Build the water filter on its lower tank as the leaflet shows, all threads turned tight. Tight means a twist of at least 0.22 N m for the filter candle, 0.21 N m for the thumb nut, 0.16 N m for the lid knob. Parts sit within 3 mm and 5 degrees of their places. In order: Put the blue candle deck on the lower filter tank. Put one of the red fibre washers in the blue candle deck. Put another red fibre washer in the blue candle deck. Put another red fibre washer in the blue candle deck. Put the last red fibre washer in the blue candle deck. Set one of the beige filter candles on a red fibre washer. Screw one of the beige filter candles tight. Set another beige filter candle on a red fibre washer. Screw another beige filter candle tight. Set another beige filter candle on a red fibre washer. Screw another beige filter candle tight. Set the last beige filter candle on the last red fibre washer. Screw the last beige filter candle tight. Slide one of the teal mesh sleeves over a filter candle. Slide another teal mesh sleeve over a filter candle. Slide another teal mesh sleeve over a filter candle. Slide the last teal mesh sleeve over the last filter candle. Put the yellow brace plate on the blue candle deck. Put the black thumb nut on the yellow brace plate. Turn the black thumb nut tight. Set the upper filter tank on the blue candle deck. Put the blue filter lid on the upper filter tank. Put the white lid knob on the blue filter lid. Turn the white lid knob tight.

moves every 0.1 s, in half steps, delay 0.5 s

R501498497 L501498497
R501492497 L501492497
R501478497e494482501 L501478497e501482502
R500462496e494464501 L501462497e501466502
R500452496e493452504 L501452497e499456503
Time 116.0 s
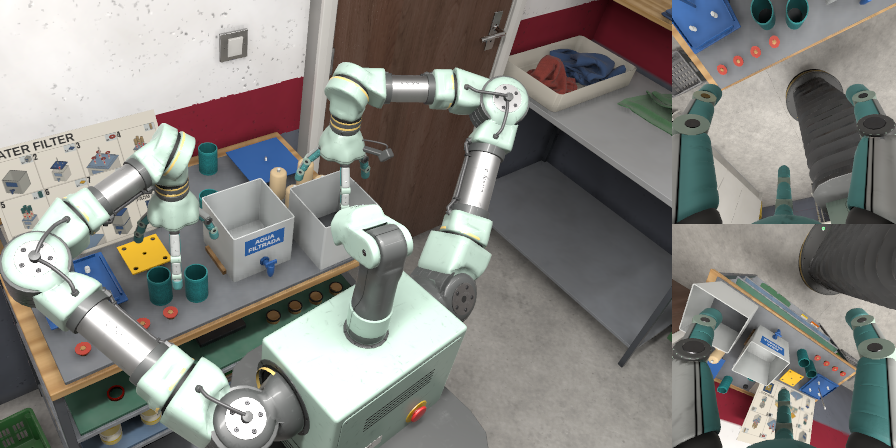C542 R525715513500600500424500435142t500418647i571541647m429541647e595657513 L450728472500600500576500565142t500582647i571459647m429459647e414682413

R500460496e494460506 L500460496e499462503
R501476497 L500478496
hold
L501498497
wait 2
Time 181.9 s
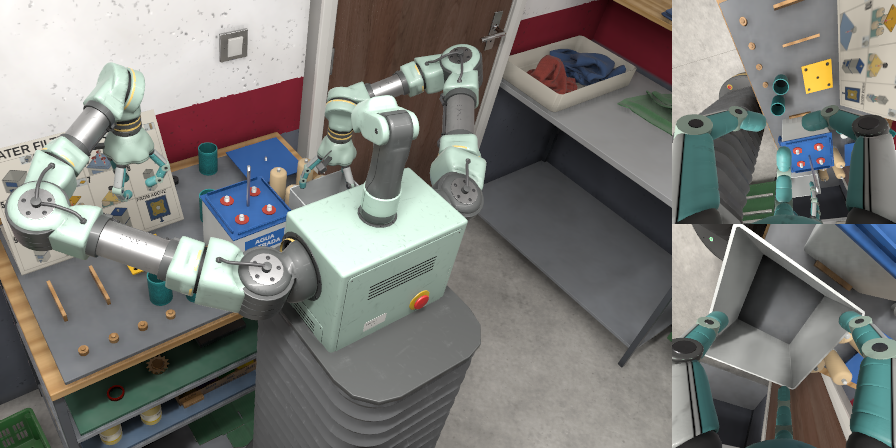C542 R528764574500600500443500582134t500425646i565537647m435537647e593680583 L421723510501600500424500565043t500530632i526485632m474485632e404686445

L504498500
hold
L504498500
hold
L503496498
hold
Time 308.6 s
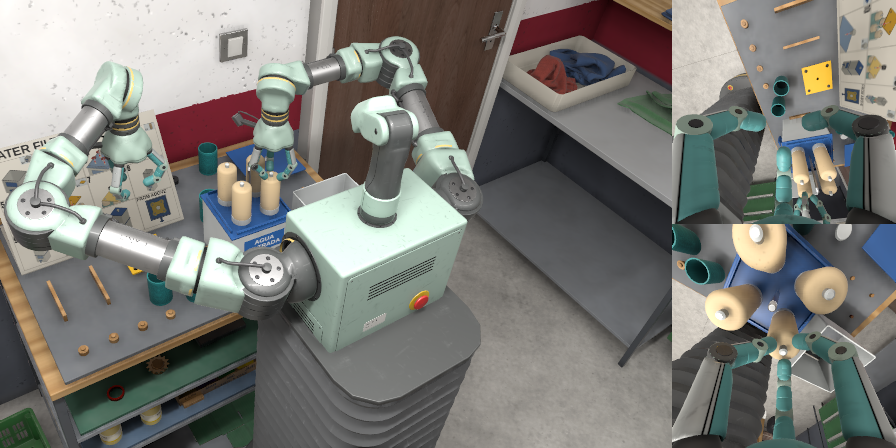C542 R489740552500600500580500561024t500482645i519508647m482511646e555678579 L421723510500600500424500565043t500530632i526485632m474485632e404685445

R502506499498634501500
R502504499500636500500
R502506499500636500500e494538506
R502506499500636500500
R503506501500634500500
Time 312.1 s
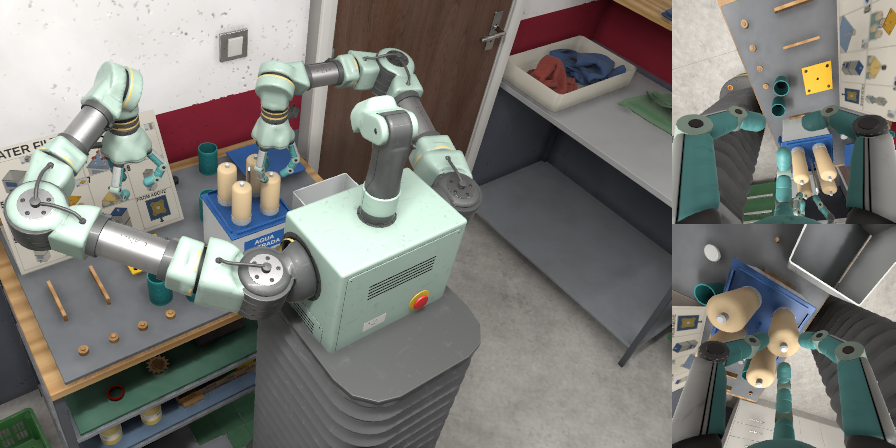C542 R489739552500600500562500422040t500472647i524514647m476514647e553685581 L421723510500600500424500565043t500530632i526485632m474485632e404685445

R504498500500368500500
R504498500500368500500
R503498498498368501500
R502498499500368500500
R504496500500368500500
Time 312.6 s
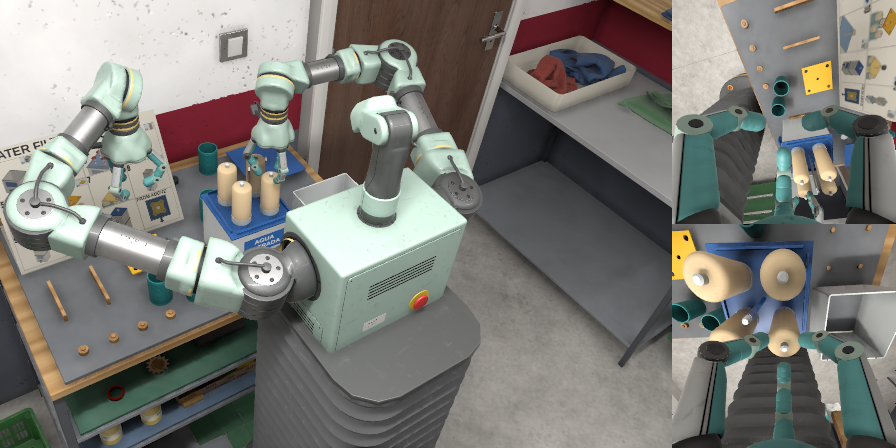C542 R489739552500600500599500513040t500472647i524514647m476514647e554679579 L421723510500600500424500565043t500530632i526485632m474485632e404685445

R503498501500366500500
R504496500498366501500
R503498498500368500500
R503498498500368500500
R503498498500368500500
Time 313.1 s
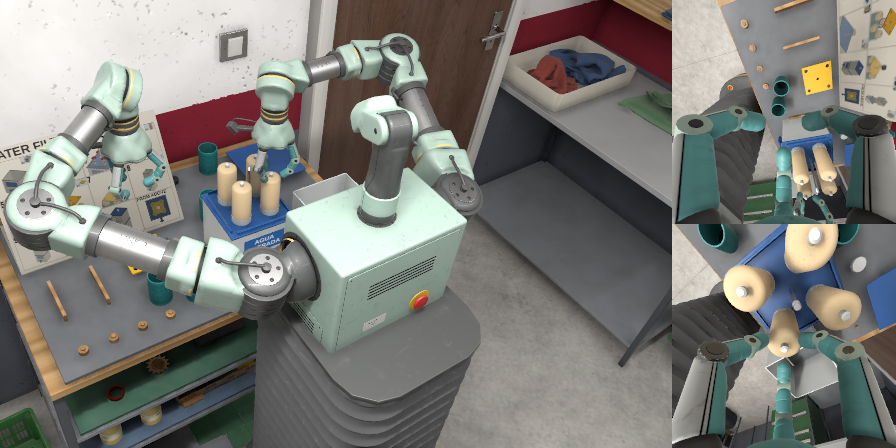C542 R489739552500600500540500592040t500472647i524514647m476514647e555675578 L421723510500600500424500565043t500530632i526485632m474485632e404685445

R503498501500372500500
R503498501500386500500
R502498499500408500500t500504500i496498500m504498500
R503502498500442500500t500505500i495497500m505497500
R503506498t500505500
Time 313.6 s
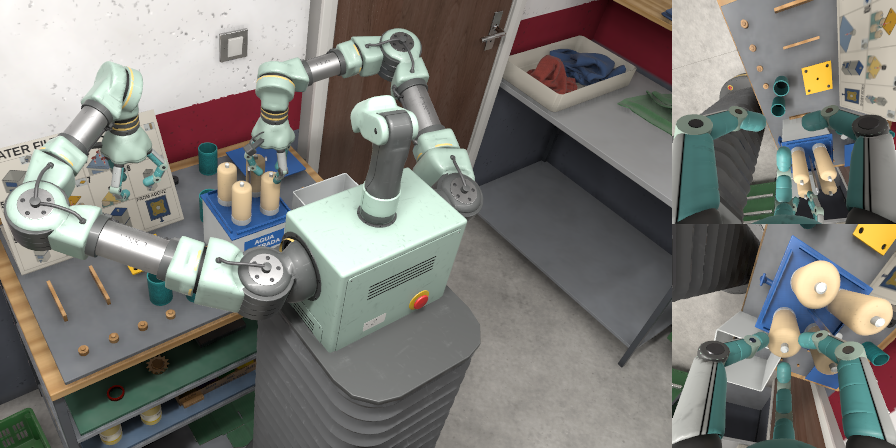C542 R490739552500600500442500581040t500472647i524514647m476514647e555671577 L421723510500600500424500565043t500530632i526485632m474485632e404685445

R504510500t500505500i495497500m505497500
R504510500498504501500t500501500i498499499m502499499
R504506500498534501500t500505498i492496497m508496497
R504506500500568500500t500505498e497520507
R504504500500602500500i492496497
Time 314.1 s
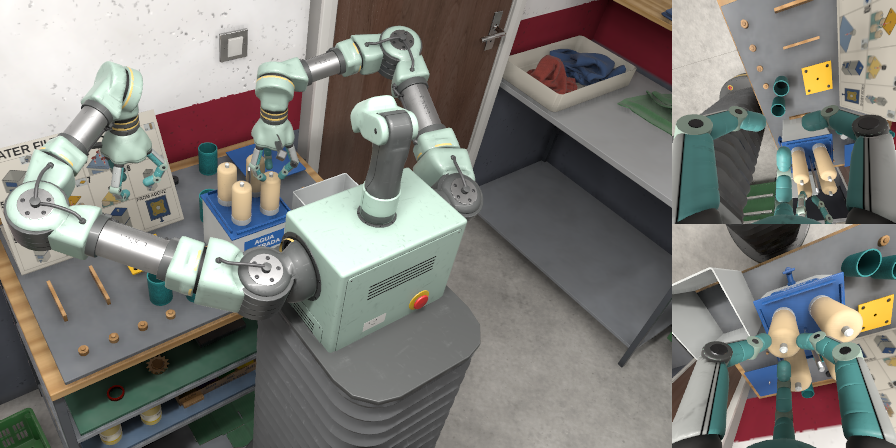C542 R489739552500600500403500525034t500475647i521512647m478513647e555669576 L421723510500600500424500565043t500530632i526485632m474485632e404685445

R504504500500620500500m507495497
R504504500499630498500
R505504497499634498500
R505504497499636498500
R505504497500636500500
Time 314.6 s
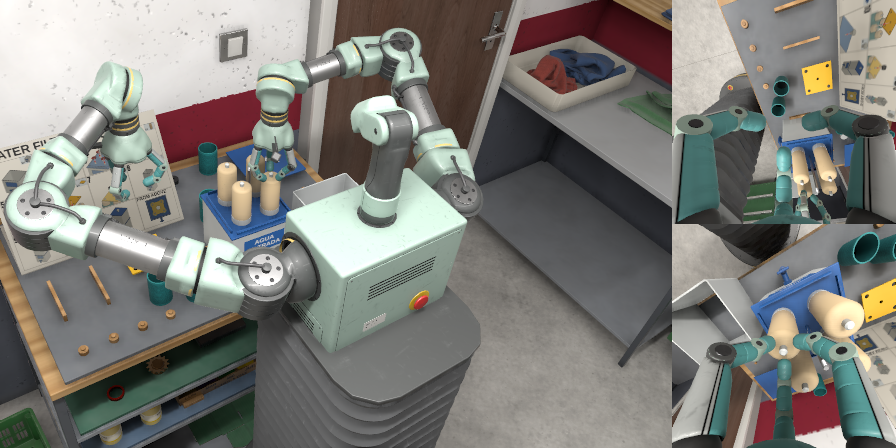C542 R489741552500600500411500545026t500480646i519509647m481511646e555671577 L421723509500600500424500565043t500530632i526485632m474485632e404685445

R505504497498636501500
R505504497498634501500
R503504498498634501500
R503504498499634498500e494532509
R503504498499636498500
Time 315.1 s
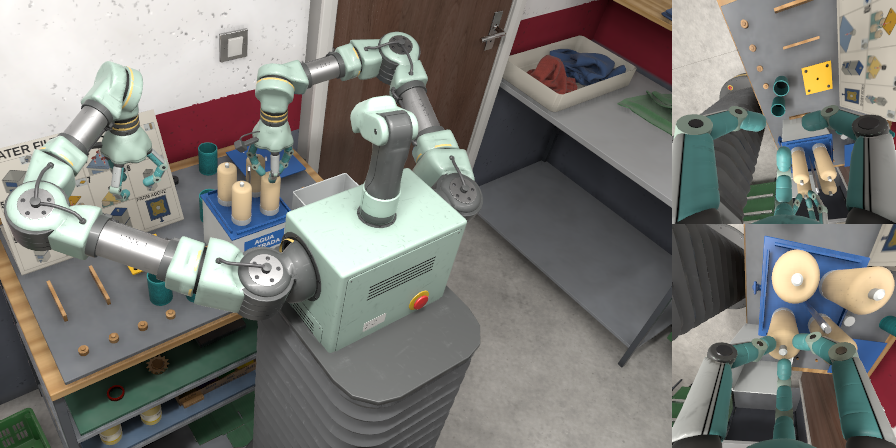C542 R489741552500600500489500599025t500481646i519509647m482511646e554674578 L421723510500600500424500565043t500530632i526485632m474485632e404685445

R502504496500636500500
R502504496500636500500
R503506498500634500500
R502506499498634501500
R502504499500634500500
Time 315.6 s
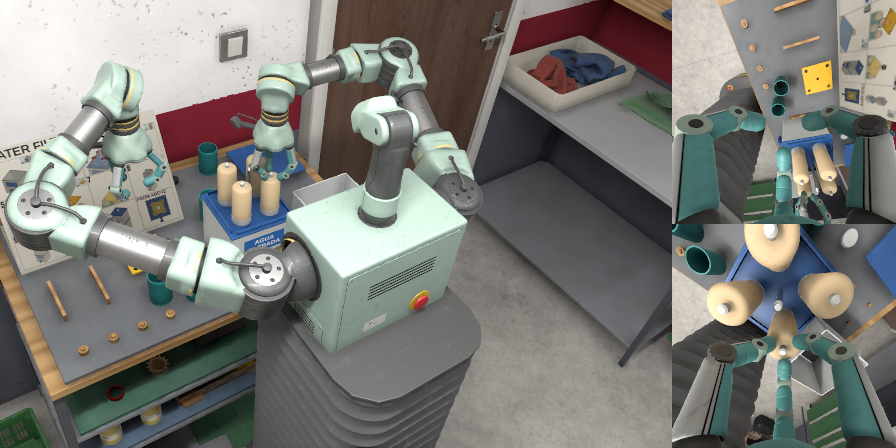C542 R490741552500600500579500561024t500481645i519509647m482511646e555678579 L421723510500600500424500565043t500530632i526485632m474485632e404685445

R502504499500636500500
R502506499500636500500
R502506499500636500500
R502506499500634500500
R503506501500634500500e494544506
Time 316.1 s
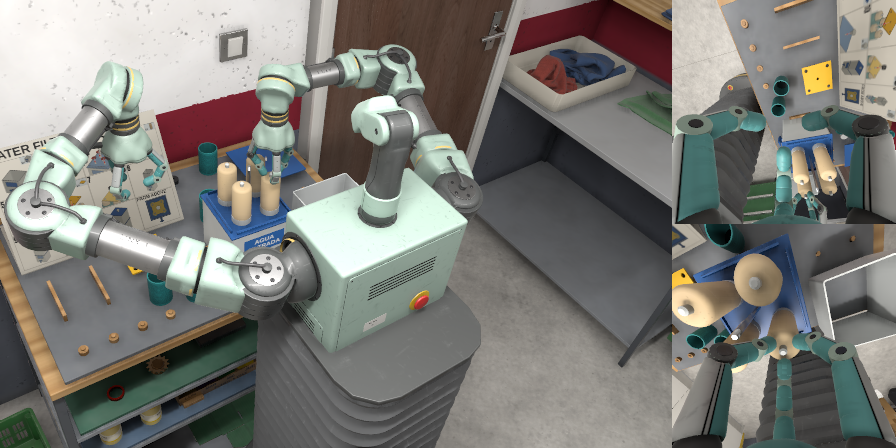C542 R490741552500600500593500463024t500481645i519509647m482511646e554683580 L421723509500600500424500565043t500530632i526485632m474485632e404685445

R503504501500634500500
R503506501500636500500
R503504501500636500500
R503504501500636500500
R503506501500630500500
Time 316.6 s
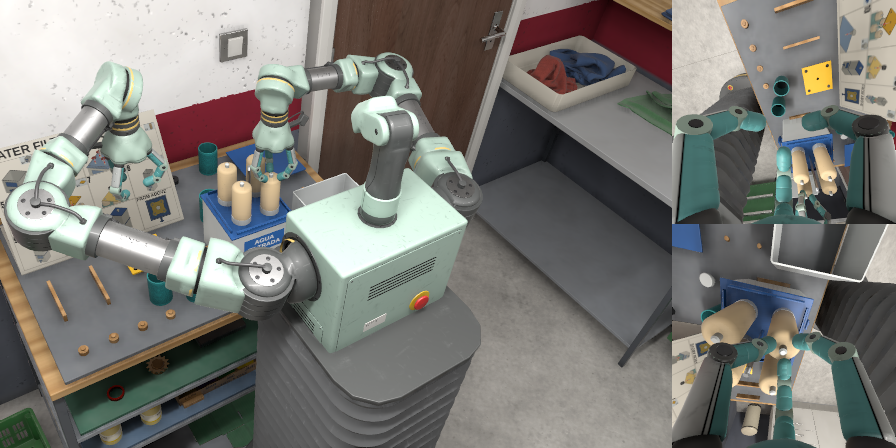C542 R490741552500600500526500403024t500481645i519509647m482511646e553688581 L421723509500600500424500565043t500530632i526485632m474485632e404685445

R504506500500616500500
R505506501500594500500
R505504501500560500500
hold
hold
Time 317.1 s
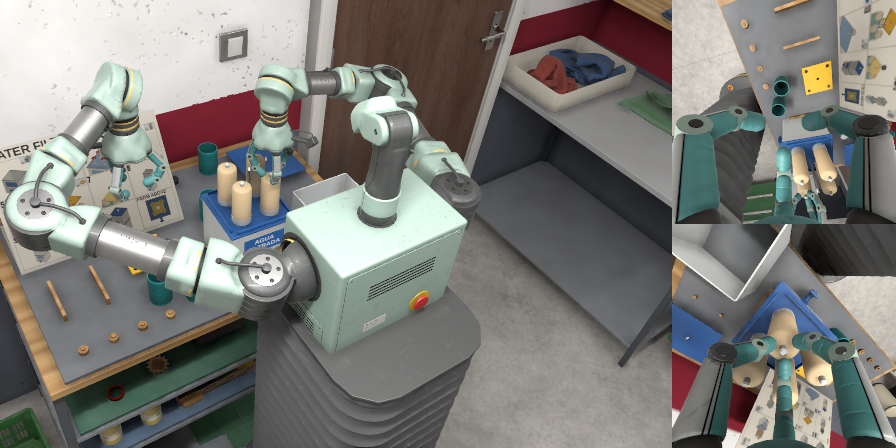C542 R489741552500600500424500435024t500481645i519509647m482511646e551696582 L421723509500600500424500565043t500530632i526485632m474485632e404685445

hold
R504496500
R504490500499498498500t500498500i497500498m502498499
R504488500499472498500t500490501i505505500m494503500
R504492500500440500500t500484501i513509501m487508501
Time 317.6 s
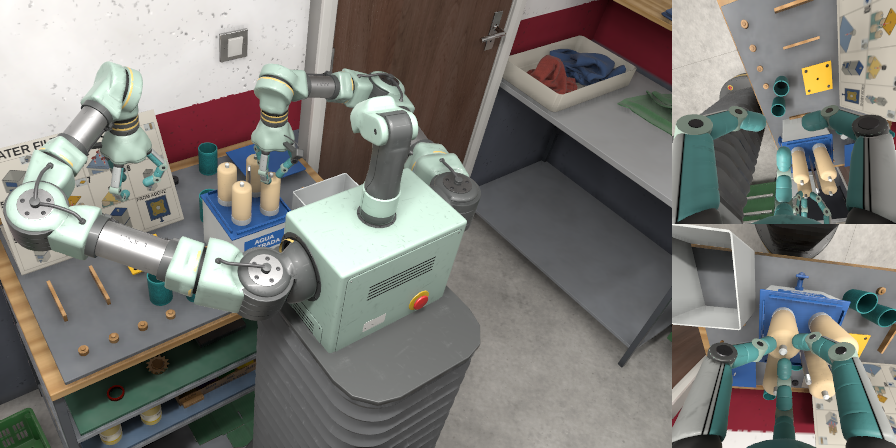C542 R489741552500600500402500482024t500481645i519509647m482511646e550701582 L421723509501600500424500565043t500530632i526485632m474485632e404685445

R504494500501408502500t500487501m487508501
R503496498501390502500i509505501
R503496498500380500500i504502500
R503498498500376500500e503476498
R503498501500376500500
R503498501500376500500
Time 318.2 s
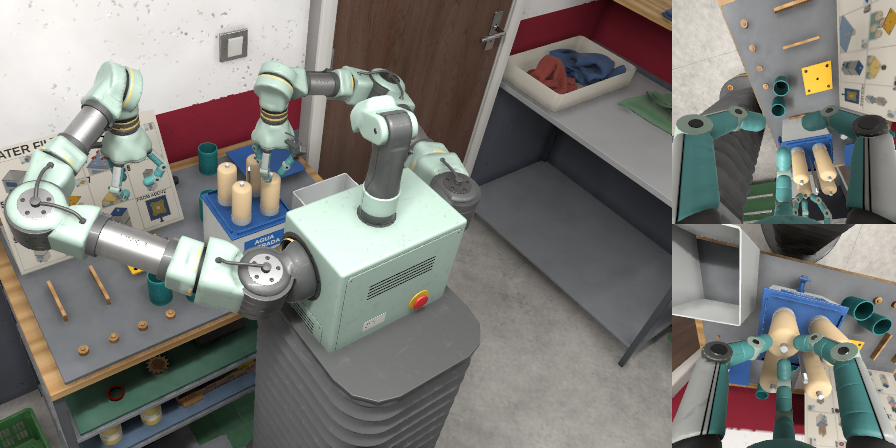C542 R489740552500600500404500473028t500476646i518510646m482510645e550698582 L421723510500600500424500565043t500530632i526485632m474485632e404685445

R503498501500376500500
R503496498500376500500
R503498498500376500500
R503496498500380500500
R503498498498394501500
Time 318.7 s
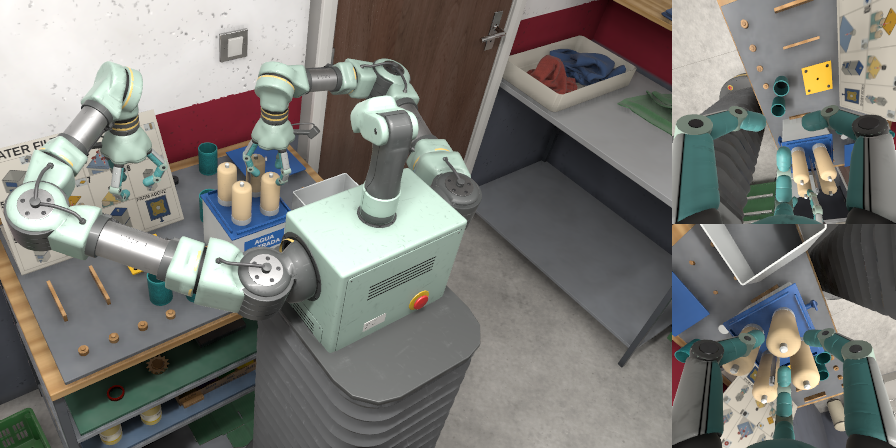C542 R489740552500600500467500405052t500466646i529517646m471517646e552692582 L421723510500600500424500565043t500530632i526485632m474485632e404685445

R504500500498416501500
R504508500500448500500
R503516501501476502500
R502524499
R503526498t500504500i497498500m503498500
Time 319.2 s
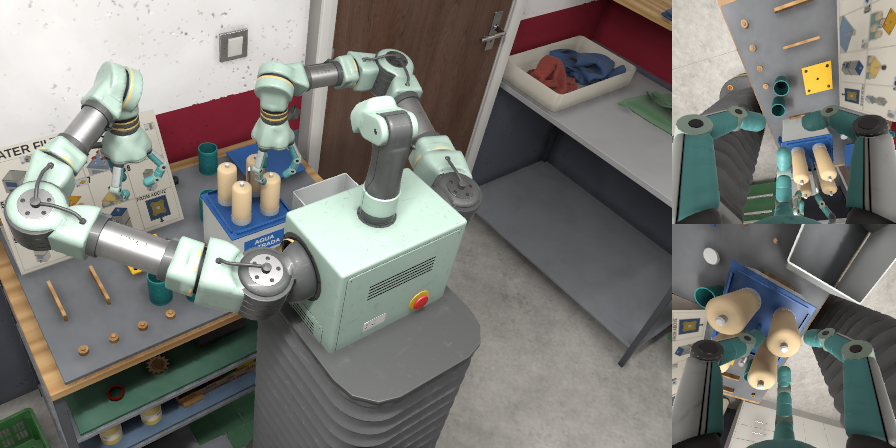C542 R489740552500600500551500414052t500466646i529517646m471517646e553685581 L421723510500600500424500565043t500530632i526485632m474485632e404685445

R504518500t500511500i491495500m509494500
Rt500503499i496498499m504498499
Rt500499500i498499500m501499500
Rt500504498i496497498m504498498
Rt500510498i490494497m510494497
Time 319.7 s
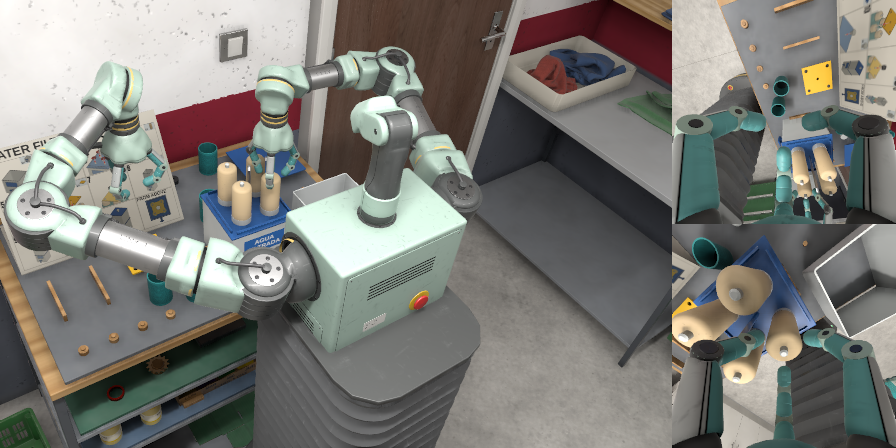C542 R489742552500600500586500448052t500466646i529517646m471517646e554685581 L421723510500600500424500565043t500530632i526485632m474485632e404685445

R502498499500506500500t500515496i485491494m515491494
R502498499500528500500
R503498498500552500500
R504498500500574500500i485491494
R504498500500584500500m513490494e495526503
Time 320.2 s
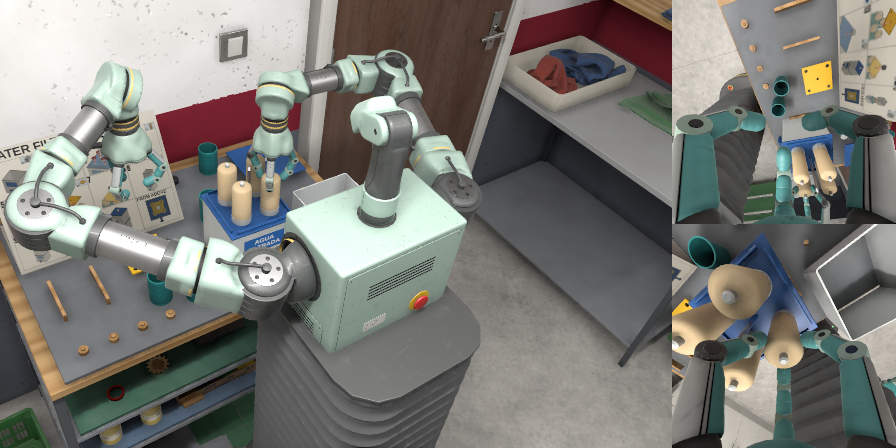C542 R490745552500600500585500448043t500471646i525515646m475514646e554686581 L421723510500600500424500565043t500530632i526485632m474485632e404685445

R504498500500590500500
R504498500500592500500
R504498500500592500500i483495494m511488495
R506498499500592500500i481497494m509486495
R504498500500584500500i480501494m507482495
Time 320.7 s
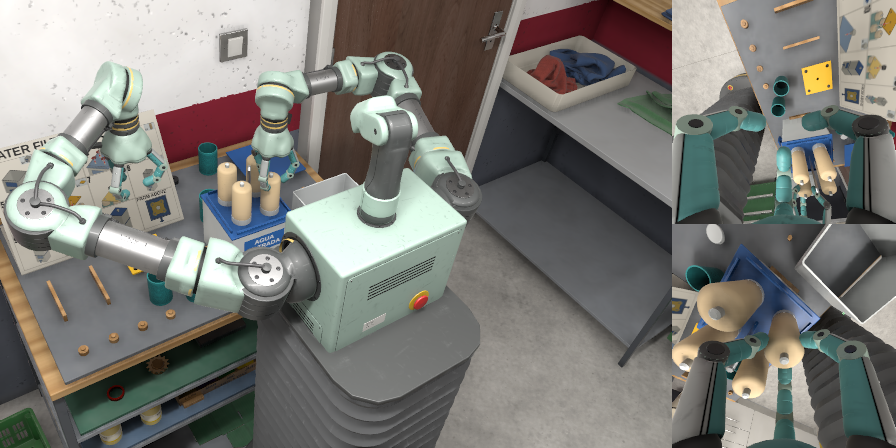C542 R489745552500600500564500423040t500472647i525513646m477515646e553688581 L421723510501600500424500565043t500530632i526485632m474485632e404685445

R503498498500572500500t500512495i480504494m506479494
R502496499500548500500i481507495m505476494
Ri482510496
hold
hold
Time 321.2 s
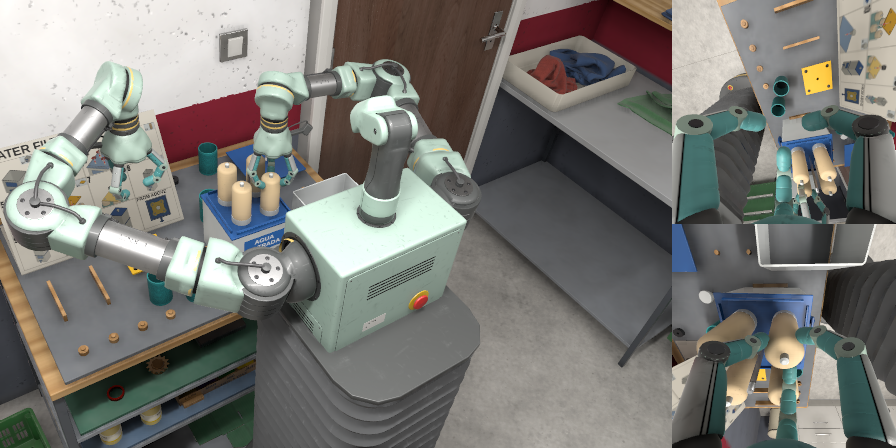C542 R489745552500600500500500400040t500473647i527507646m480521646e553693582 L421723510500600500424500565043t500530632i526485632m474485632e404685445

hold
Li500500501m500500501
Lt500506506i506497506m494497506
Lt500522514i519489514m481489514
Lt500535515i530482515m470482515
Lt500543508i535480509m465480509
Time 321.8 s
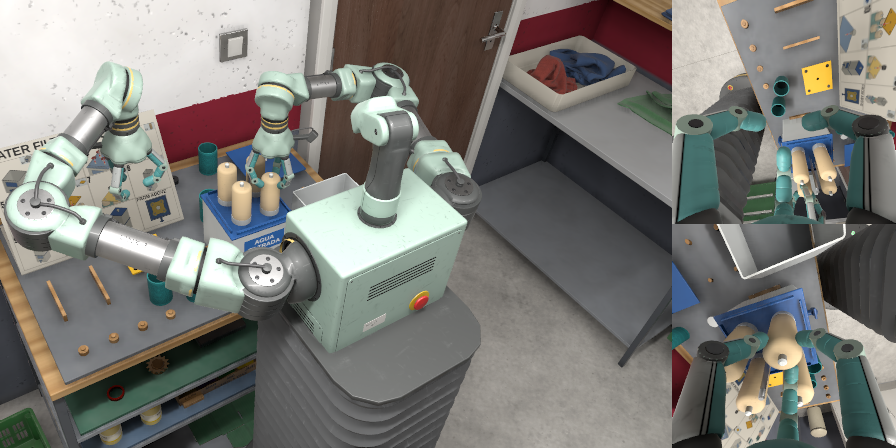C542 R490745552501600500475500403039t500471647i524509646m482522646e552695582 L421723509500600500424500565043t500530632i526485632m474485632e404685445

hold
Rt501513495i483505495 Lt500518498i517490498m483490498
Li508495498m492495498
hold
Rt501510497i489499497m505483496
Rt500503499i495501499m502495499
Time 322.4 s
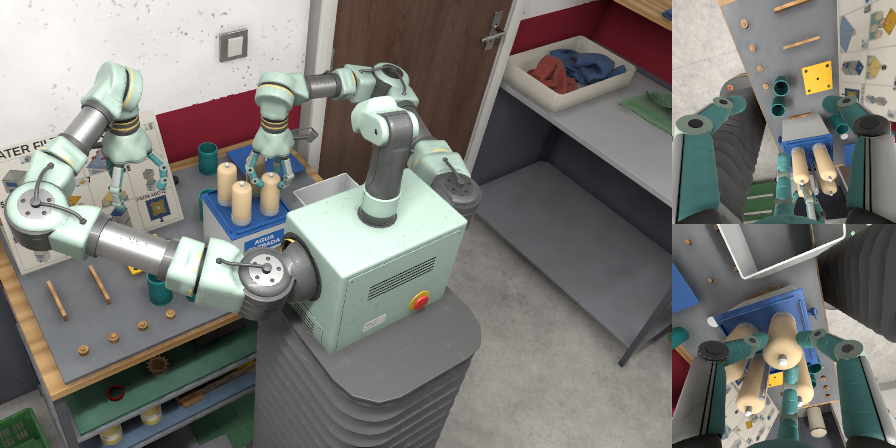C542 R490745552501600500475500403039t500471647i524510646m482522646e552695582 L421723510500600500424500565110t500564649i554469649m446469649e404685445

Rt500499500i500501500m499500500
Rt500498500i501502500m497500500
Rt500497500i502502500m496500500 L504494502t500495500i497502500m504502500
Rt500496500i502503500m496501500 L508476514500502500500t500487500i490506500m510506500
R502492499t500496500i504506500m493500501 L516462530m510506500
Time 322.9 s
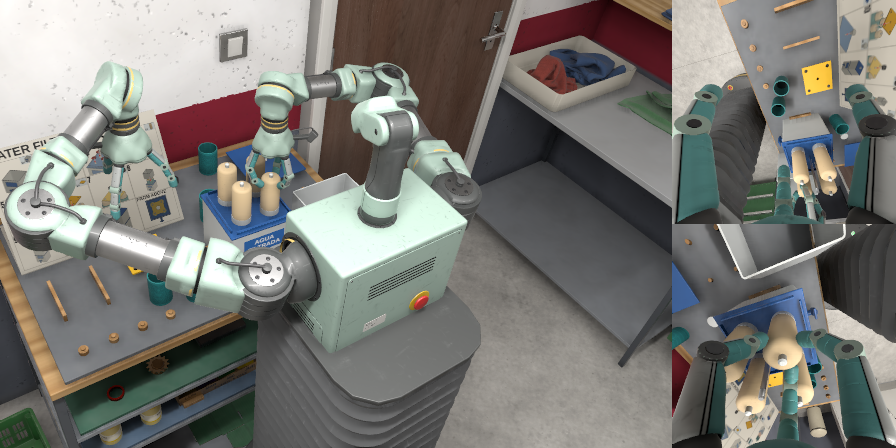C542 R490745552501600500475500403040t500471647i524510646m482522646e552695582 L421723510500600500424500565142t500582647i571459647m430459647e404685445

R503466498i503507500m492496501 L527478559498504501500t500490499i491505499m509506499
R508434502m493495501 L538510585498506501500t500494500i491505500m509505500
R527414517i501502500m496495500 L544538602501506502500t500495500i491505500m510506500
R550414535 L544546607501506502500t500495500i490506500m511506500
R577436556 L543548605501506502500t500494500i491505500m510506500
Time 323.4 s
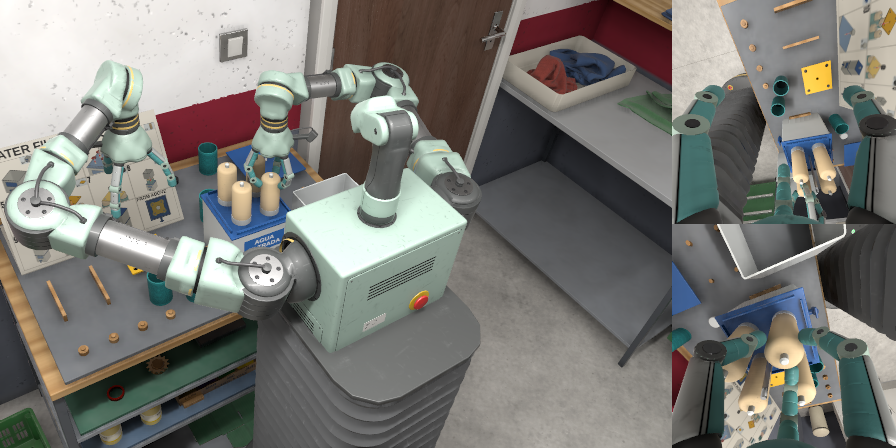C542 R490745552500600500474500404046t500469647i528511646m479524646e552695582 L421723510501600500424500565142t500579647i569460647m432460647e404685445

R594460569m499499500 L543546605500506500500t500493500i491506500m510506500
R606480578 L545546604502506499500t500492500i490506500m510506500
R607484580 L545546604503506501500t500492500i490506500m510506500
R607486580 L543548605503506501500t500491500i491505500m504502500
R606484578i499500500 L542548603501506502500t500491500i495502500m504502500
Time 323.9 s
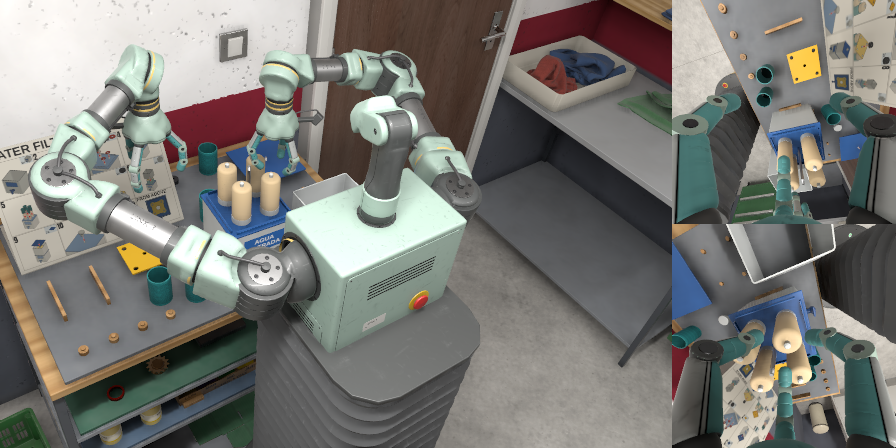C542 R493732555500600500473500404054t500465647i531517646m470518646e557686582 L428725529500600499426501568106t500564647i552470647m449471647e408684464

R605486576 L539548603500506500500t500490500i497502500
R600484575 L540552600503508501500t500499500i496502499m505503499
R586486565 L536562593503506501500t500496499i491505498m509505498
R568488550 L534574582503506501500t500499500i499501500m501500500
R541492529 L525590564t500494500i497502500m503502500
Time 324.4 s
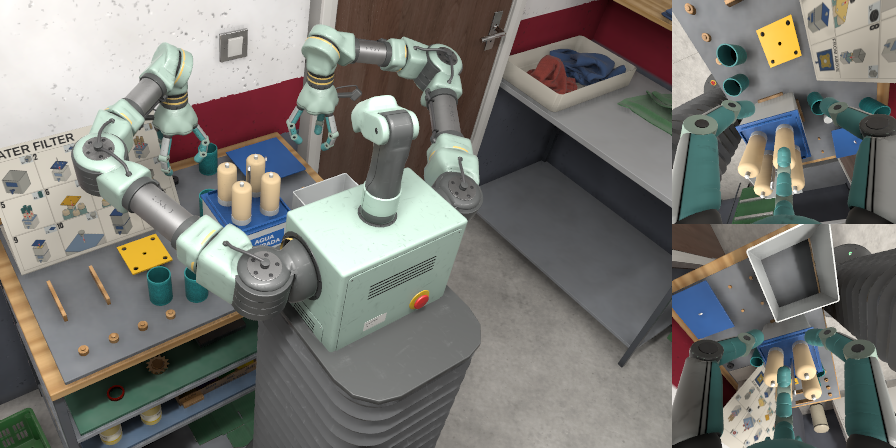C542 R515726572500600500474500404054t500465647i531517646m470517646e583682585 L437736553500600499430501571077t500552647i538478647m463479647e419690486

L519602547t500497501i504498501m496498501
R502496499 L508612525502502499500t500498500
L505612511
L500598500i502499500m498499500
L502578496501500502500e521560508
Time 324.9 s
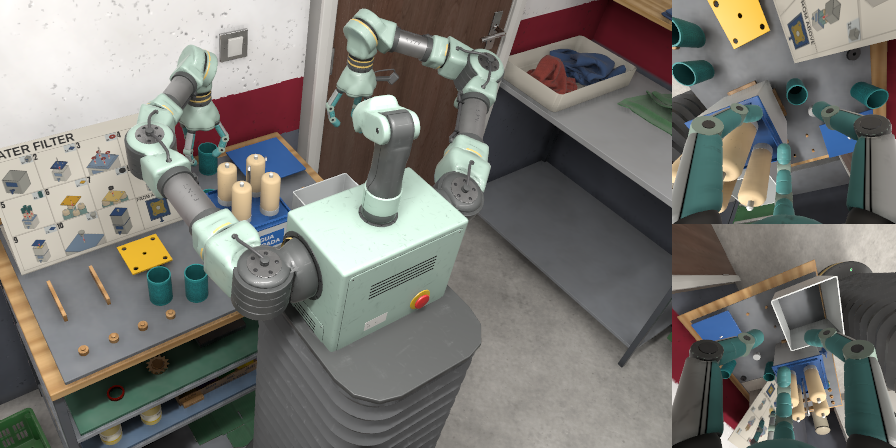C542 R536724589500600500474500404054t500465647i530517646m470517646e604681581 L446749576500600499433501575060t500544646i531482646m469482646e436696506

L501546495
hold
hold
hold
L500496496
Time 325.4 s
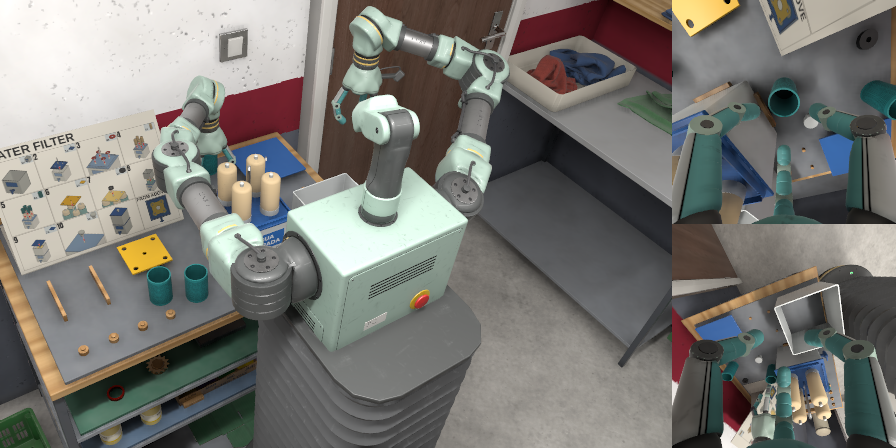C542 R538723590500600500474500404054t500465647i530517646m470517646e606681581 L448774583501600499435501576064t500541647i534480647m466480647e445711512

hold
R497496495
R494496494
hold
hold
hold
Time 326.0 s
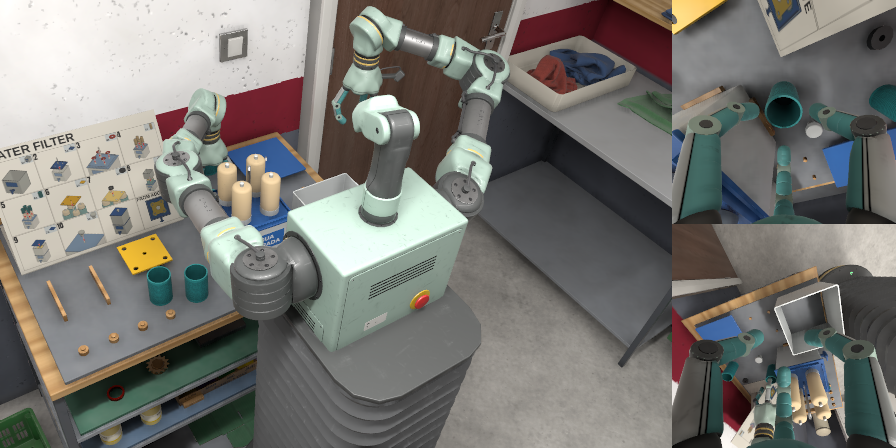C542 R538723590500600500474500404054t500465647i530517646m470517646e606681581 L448780583500600499435500576065t500541646i535480647m465480646e445716512

hold
L499514494
L499532494i499500500
L500540493t500496499i495503499m505503499
L500534493t500498500i499501500m501501500
L500528493t500497499i496502499m504502499
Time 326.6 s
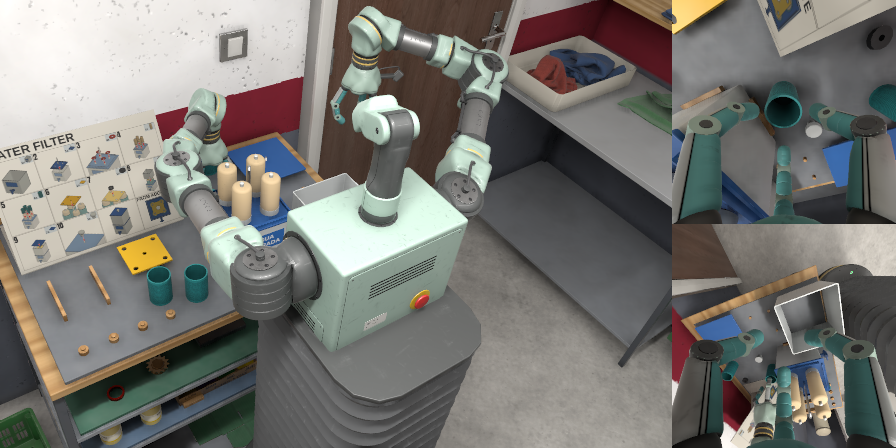C542 R538723590500600500473500404054t500465647i530517646m470517646e605681581 L448780583500600499435500576065t500541646i535480647m465480646e446716512

L501524495t500497501i497502501m503501501
Lt500490500i492505500m508505500
L500504496t500498500i497502500m503502500
L500498496t500498500i498501500m502501500
Lt500498499i496502499m504502499
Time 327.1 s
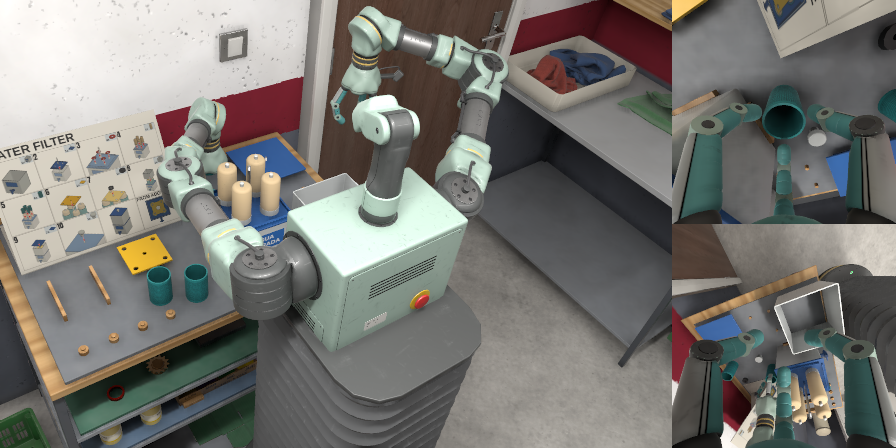C542 R538723590500600500474500404054t500465647i530517646m470517646e605681581 L448787583500600499435500576060t500538646i533481646m467481646e446720512

L501498495500502500500t500493498i491505497m508504497
L501492495t500490497i488507496m512507496
L501466495
L500432496
L500398496m510506497
L500378496
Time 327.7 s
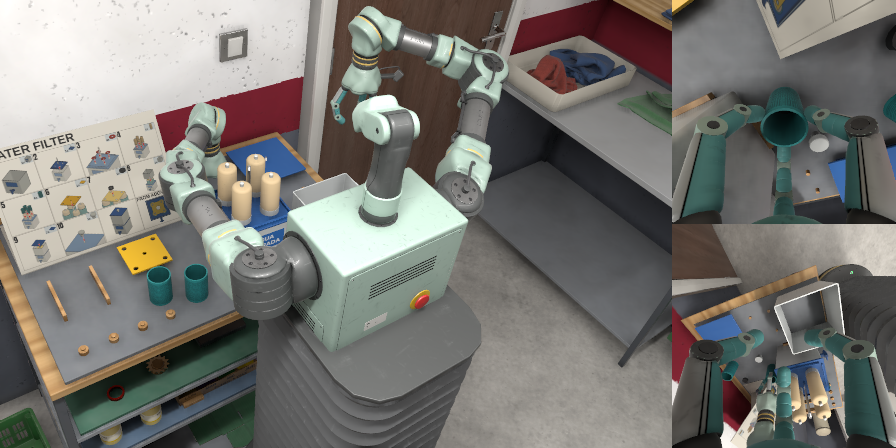C542 R538723590500600500474500404054t500465647i530517646m470517646e605681581 L448790583500600499435500576051t500534646i529484647m471483647e447722512

L500368496
L500368496
L501368495
L501368495
L502368492
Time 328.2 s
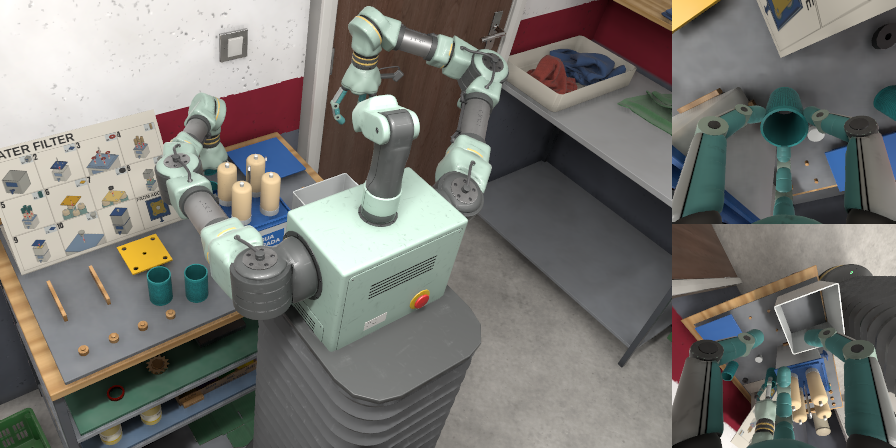C542 R538723590500600500474500404054t500465647i530517646m470517646e605681581 L448780583500600499435500576049t500533646i528485646m472484646e445716512

L504370488
L514374473500502500500
L523380458
L535396434500504500500e467448461
L545414416500506500500e454456451
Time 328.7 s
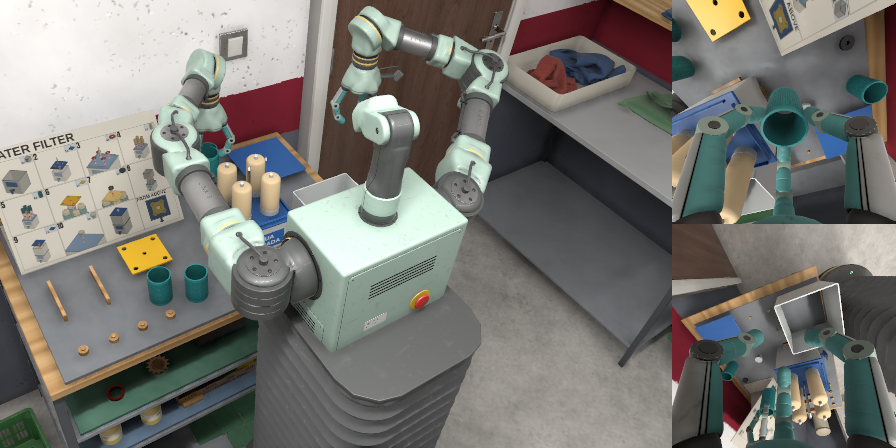C542 R538723590500600500474500404054t500465647i530517646m470517646e605681581 L448751583500600499435500576049t500533646i528485646m472484646e444697512

L553434402500508500500e446468446
L554454401499508498500e451480450
L544492419499506498500
L530524446
L516532472
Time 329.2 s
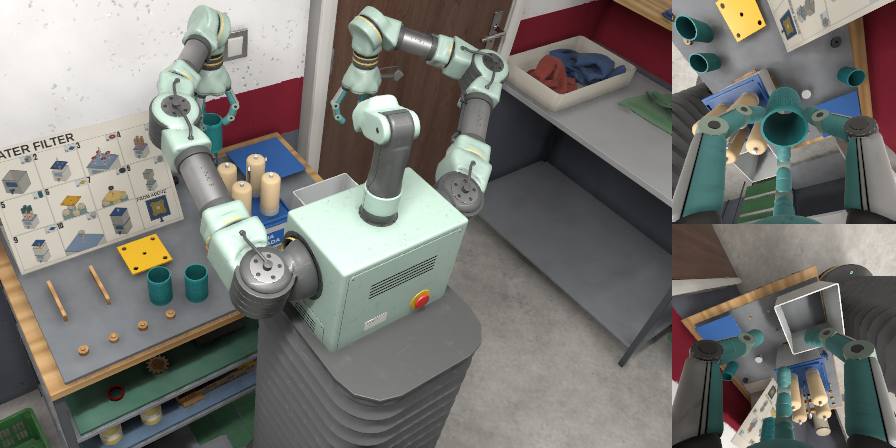C542 R538723590500600500473500404054t500465647i530517646m470517646e605681581 L451726578500600500436500577049t500533646i528485646m472484646e444680508

hold
L500504496
hold
hold
hold
